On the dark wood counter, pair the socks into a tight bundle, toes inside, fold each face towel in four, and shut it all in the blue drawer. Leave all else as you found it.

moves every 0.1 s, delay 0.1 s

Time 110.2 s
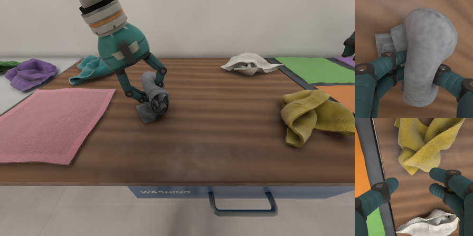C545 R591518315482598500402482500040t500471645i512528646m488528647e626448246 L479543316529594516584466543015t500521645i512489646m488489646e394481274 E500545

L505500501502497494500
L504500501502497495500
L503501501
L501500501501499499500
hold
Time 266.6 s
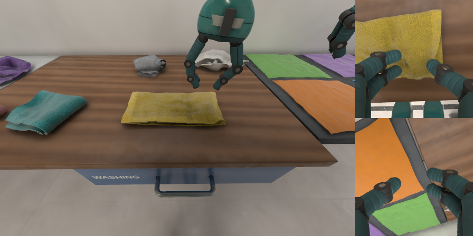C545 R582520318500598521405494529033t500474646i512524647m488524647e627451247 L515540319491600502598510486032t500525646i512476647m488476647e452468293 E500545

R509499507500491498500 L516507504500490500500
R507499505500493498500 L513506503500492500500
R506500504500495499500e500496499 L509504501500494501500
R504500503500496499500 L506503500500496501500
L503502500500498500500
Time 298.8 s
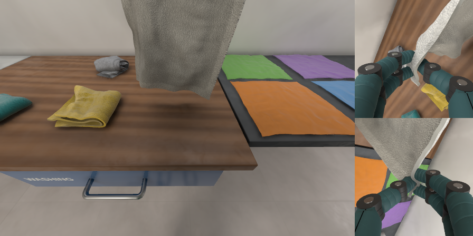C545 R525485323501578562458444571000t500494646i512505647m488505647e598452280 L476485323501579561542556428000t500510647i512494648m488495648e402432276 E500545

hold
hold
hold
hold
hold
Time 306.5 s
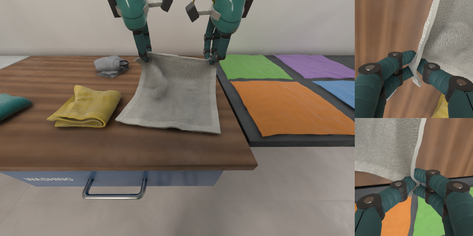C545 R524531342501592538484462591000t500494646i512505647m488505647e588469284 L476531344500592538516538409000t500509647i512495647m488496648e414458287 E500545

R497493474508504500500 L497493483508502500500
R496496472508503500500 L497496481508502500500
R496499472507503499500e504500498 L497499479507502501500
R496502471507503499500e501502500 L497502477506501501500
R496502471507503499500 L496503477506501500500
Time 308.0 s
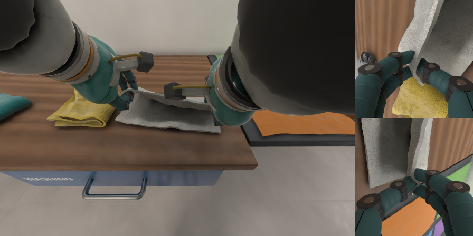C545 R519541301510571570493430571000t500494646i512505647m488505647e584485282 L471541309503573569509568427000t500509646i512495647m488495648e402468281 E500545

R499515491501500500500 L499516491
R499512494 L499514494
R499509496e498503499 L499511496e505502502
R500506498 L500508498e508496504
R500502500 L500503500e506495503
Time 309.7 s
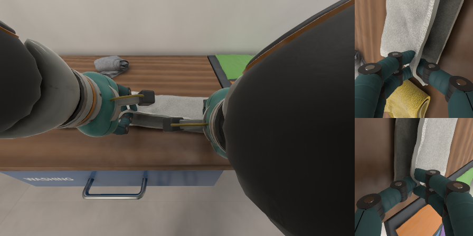C545 R518548296510571570493430571000t500494646i512505647m488505647e581492281 L471549301500574567507567426000t500509646i512495647m488495648e406473282 E500545

hold
R500498500498498501500t500518490m500485493 L500499500499500499500
R500496499496495502500t500510493i500492495m500492495 L500498499498500499500t500489494i500507496m500508495
R501495499497495503500t500495497i500506498m500506498 L500497499t500502498i500494499m500494498
R501497499498496503500t500485499i500515499m500515499 L500498499t500512499i500485499m500485499
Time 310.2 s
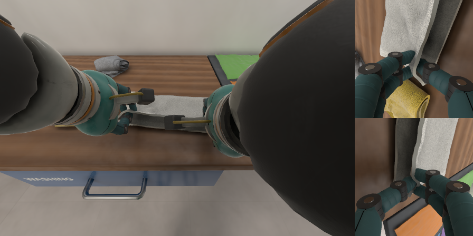C545 R518548296507573568491432573000t500494646i512505647m488505647e583490281 L471548301500575566507566425000t500509646i512495647m488495648e406472282 E500545

Rt500484500i500517500m500518500 Lt500514500i500483500m500483500
Rt500486501i500514501m500515501 Lt500513500m500486500
Rt500494501i500506501m500507501 Lt500506500i500494500m500494500
Rt500499500m500502500 Lt500501500
Rt500501500m500499500
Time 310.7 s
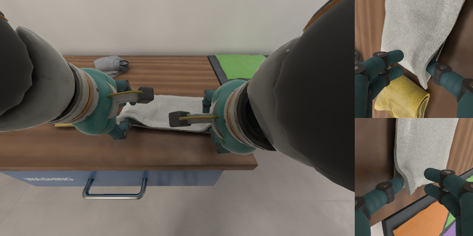C545 R518547295502574567490433574027t500477645i512522647m488522647e586488280 L471548301500575566507566425027t500523645i512479646m488479646e405472282 E500545

Rm500499500
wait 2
R502498491496497501500 L499498491497500500500
R503496482491493502500 L499495481494500500500
R506494479489491502500e520484496 L499493477492499499500
R511491481489491501500e523478496 L500491478491498499500
R520484489488490498500 L501482483489495497500
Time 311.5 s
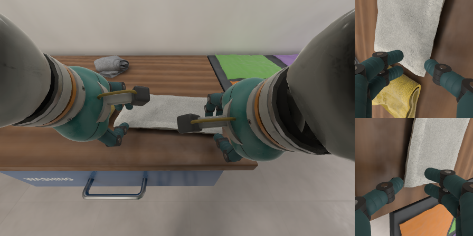C545 R520545288494582557484443580027t500478645i512522647m488521647e594482279 L470545293501581558508558419026t500522645i512479646m488479646e404470282 E500545

R529477499487488494500 L504474490487491495500
R535474512489487493500 L508468501488488494500
R536476520491488494500 L511469509490488493500
R523485515495493496500 L509480508494492495500
L503493503
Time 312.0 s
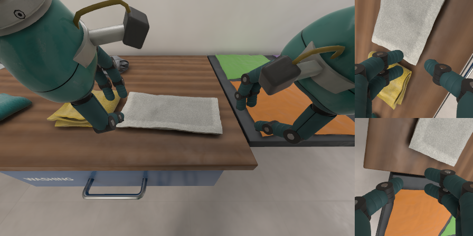C545 R535534290493591540463460584027t500478645i512522647m488521647e611462270 L473532291500591542526541413026t500522645i512479646m488479646e403460282 E500545

R500500501
hold
R501500500500500500500
hold
Lt500504500i500496500m500496500
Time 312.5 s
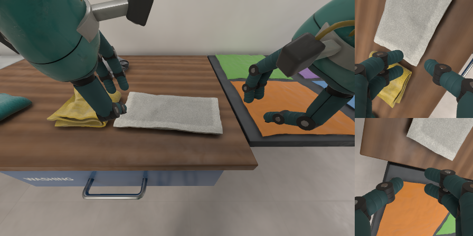C545 R537533291493592538461462584027t500478645i512522647m488521647e613459269 L474530292500591541529539413026t500522645i512479646m488479646e403459282 E500545

R502499501 L502500501499498500500
R506498501 L506499502499496499500t500504500
R511496502 L510498503498493499500
R514496503500501500500 L514499504497491499500
R517495504 L517499507496488498500
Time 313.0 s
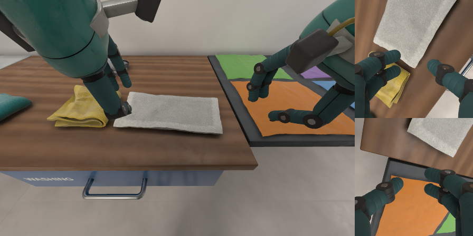C545 R540532292493592538461462584027t500478645i512522647m488521647e617457265 L477530293498592538537536414034t500526646i512475646m488475646e408460284 E500545

R520494504501501500500e515487482 L519498507495486497500
R521493505 L520498507495486497500
R520494505500501500500 L521499507496486497500
R520495505500501500500 L521500507496485497500
R520495504501501500500 L521500507495485497500
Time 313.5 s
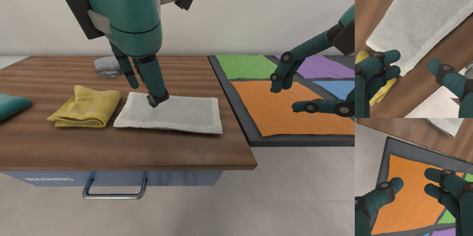C545 R550529294494592539462462584027t500478645i512522647m488521647e623452257 L487530296494595530557528423035t500527646i512475646m488475646e417462287 E500545

R519496504501501500500 L521500507495486497500e522501505
R518496504 L521500507496486497500e522501504
R519497504500501500500 L521500507496485498500
R519497503 L521501506497485499500
R518497503501501500500 L521504506497485499500
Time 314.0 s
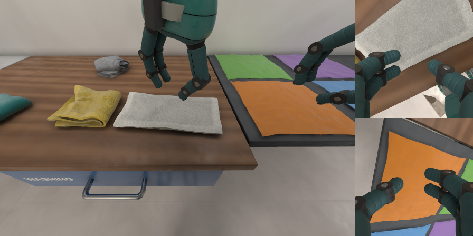C545 R560527297494591540464461585027t500478645i512522647m488521647e629448247 L498530300491598520578519440035t500527646i512475646m488475646e429463290 E500545

R517497504501501500500 L521506507497485499500
R517498504500501500500 L521508507497485499500
R517498503500501500500 L522509506497485499500
R517498503501501500500 L522510506497485499500
R516498503 L521511506497486499500
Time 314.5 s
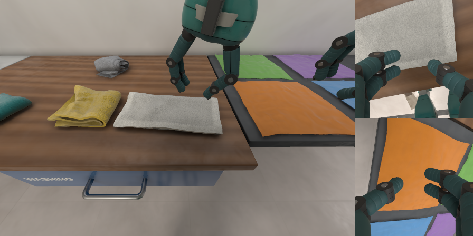C545 R570525298495591541465460585027t500478645i512522647m488521647e633445238 L510533303488599511592515464035t500527646i512475646m488475646e443467290 E500545

R514498502500501500500 L519511506497487499500
R512499502 L517510505498488499500
R510499502 L514509504499490500500
R508500502501501499500 L511507503499492500500
R506500501 L508505502499494499500
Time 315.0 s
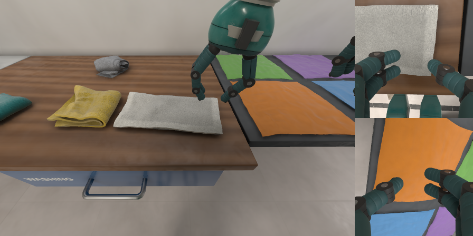C545 R578525300496591541466460585027t500478645i512522647m488521647e634443232 L520539306487599503598513487035t500527646i512475646m488475646e456472288 E500545

R504500500 L505504502499496499500
L503502501
hold
R500500500
hold
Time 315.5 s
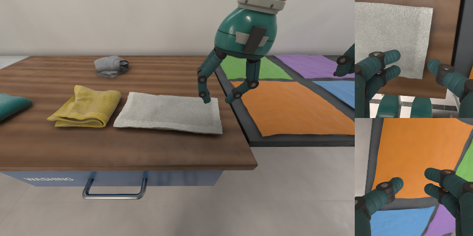C545 R579525300497591542467459585027t500478645i512522647m488521647e634443231 L522540307488599501599512492035t500527646i512475646m488475646e458473288 E500545

hold
L500502500
L499504500
L499506501
L499508501
L500510501
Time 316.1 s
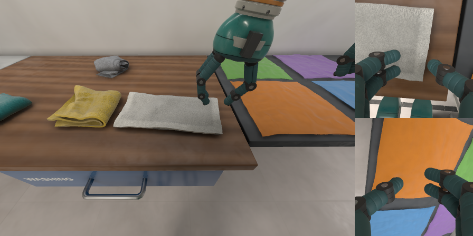C545 R579525300497591542467459585027t500478645i512522647m488521647e634443231 L522542307488599501599512492035t500527646i512475646m488475646e458474288 E500545

L500511501
L500512500
L500512500
L500511500
L500510500
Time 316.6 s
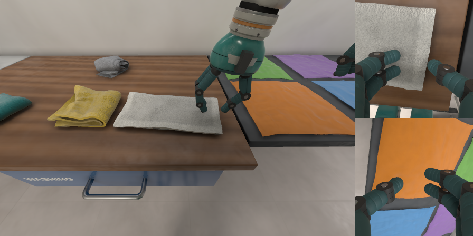C545 R579525300497591542467459585027t500478645i512522647m488521647e634443231 L522548307488599501599512492035t500527646i512475646m488475646e458477287 E500545

L500508500
L500506500
L500504500
L500503500
L500502500
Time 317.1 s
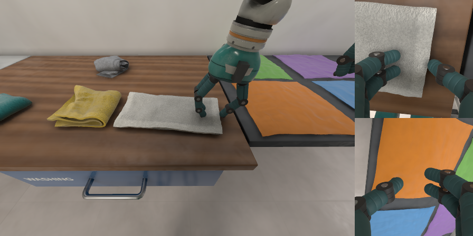C545 R579525300497591542467459585027t500478645i512522647m488521647e634443231 L522552307488599501599512492035t500527646i512475646m488475646e459479286 E500545

hold
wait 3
L500502500
L500503500
L500503500
L499503500
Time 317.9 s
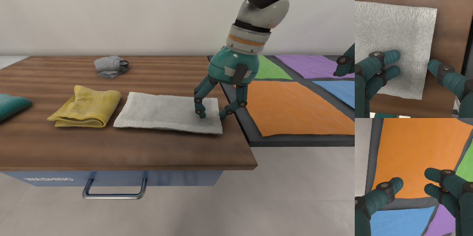C545 R579525300497591542467459585027t500478645i512522647m488521647e634443231 L522553307488599501599512492035t500527646i512475646m488475646e459480286 E500545

hold
L499502500
L499503500
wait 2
Lt500496500i500504500m500505500
L497502500
L496502500i500504500
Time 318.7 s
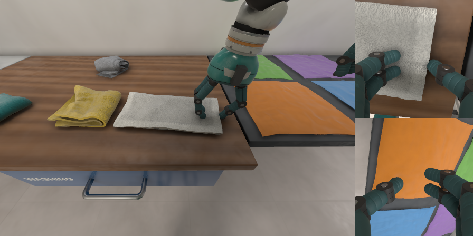C545 R579525300497591542467459585027t500478645i512522647m488521647e634443231 L522553307488599501599512492032t500525645i512476646m488476647e459480286 E500545

L496501501t500496500i500504500m500505500
L496501501t500496500i500504500m500505500
L496502500t500496500i500504500
L496502500t500496500i500504500m500504500
L497501501t500496500m500504500
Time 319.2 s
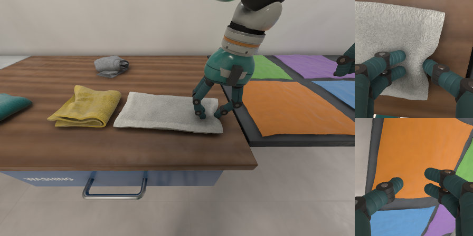C545 R579525300497591542467459585027t500478645i512522647m488521647e634443231 L520554307488599501599512492020t500520645i512482646m488482646e457480286 E500545

L497501501t500496501i500503501m500504501
L496502500t500495500i500503501m500504501
L496502500t500495500i500503501m500504500
L496502501t500494499i500504500m500505500
L496502501t500494499i500504500m500505500
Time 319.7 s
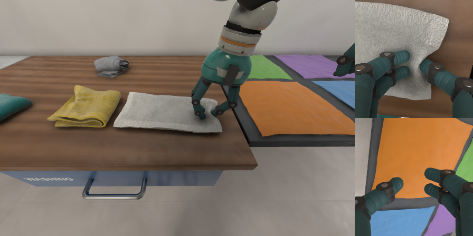C545 R579525300497591542467459585027t500478645i512522647m488521647e634443231 L519553307488599501599512492010t500515646i512487646m488488646e456480287 E500545

L496502501t500494499i500504500
Lt500499500i500504501m500505500
Li500504500m500506499
L498502500t500499499i500505500m500506500
Li500506500m500504500
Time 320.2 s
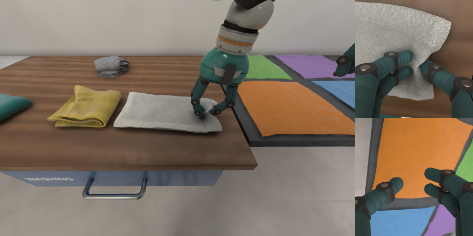C545 R579525300497591542467459585027t500478645i512522647m488521647e634443231 L518553308488599501599512492006t500515647i512491647m488491647e455480287 E500545

Lm500501499
Li500507499
Lt500494498i500504498m500505498
Lt500489496i500507496m500509497
Lt500485493i500511494m500512495
Lt500484493m500512495
Lm500512495
Lt500486494
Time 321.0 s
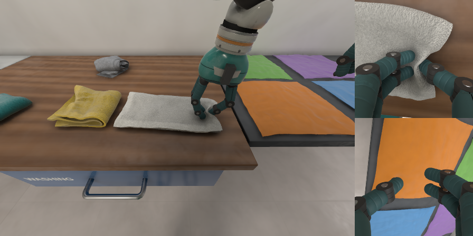C545 R579525300497591542467459585027t500478645i512522647m488521647e634443231 L517553308488599501599512492003t500514645i512493647m488494647e455480287 E500545

L500499500500500499500
L500496500500500498500
L498492500500500495500
L496486501500500493500
L494481501499500491500
L493477501499500489500
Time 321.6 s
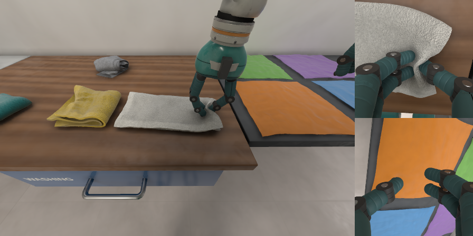C545 R579524300497591542467459585027t500478645i512522647m488521647e634443231 L517549307494600501599506492002t500514645i512494647m488495646e449478288 E500545

L490476501499500489500
L487478501499500488500
L484480501498501488500
L481480502499501488500
L479482502499500488500
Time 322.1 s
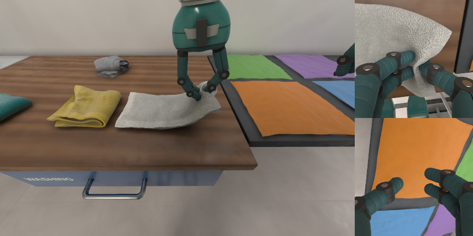C545 R579525300497591542467459585027t500478645i512522647m488521647e634443231 L511537308515599499598485492002t500514645i512494647m488495646e430476289 E500545

L477487502498500488500
L476492502498500488500
L474494503499500488500
L473496503499500488500
L472498502499500488500
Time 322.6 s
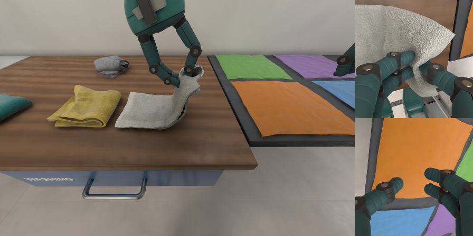C545 R579525300497591542467459585027t500478645i512522647m488521647e634443231 L499530309537593497592463492002t500514646i512494646m488496646e408478282 E500545

L473500502499500488500
L473503502499500488500
L476507502498500488500
L479509502498501490500
L483510502499501492500
